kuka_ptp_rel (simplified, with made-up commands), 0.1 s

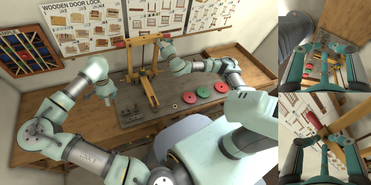R joints 73 41 -81 116 19 -100 3, 671 -222 1227, 98 -18 0, 17 90 -41, 26, tips 0 -21 147, 19 10 147, -18 10 147. L joints 106 46 -92 107 142 -117 -34, 470 229 1165, 0 0 -100, 71 71 0, 28, tips 0 22 146, 19 -11 146, -19 -11 146. Torso joints 471. Base. Camera 69 275 1780, 49 -28 -83, -48 -88 2

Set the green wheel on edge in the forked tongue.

R: PTP_REL {A1 -0.37, A2 -0.05, A3 0.47, A4 0.35, A5 0.73, A6 -1.07, A7 0.38}
R: GRIP(30.7)
R: SET_thumb({thumb_x 0.0, thumb_y -3.6, thumb_z -0.2})
R: SET_index({index_x 3.8, index_y 2.1, index_z 0.6})
R: SET_middle({middle_x -3.8, middle_y 1.8, middle_z 0.1})
L: GRIP(27.2)
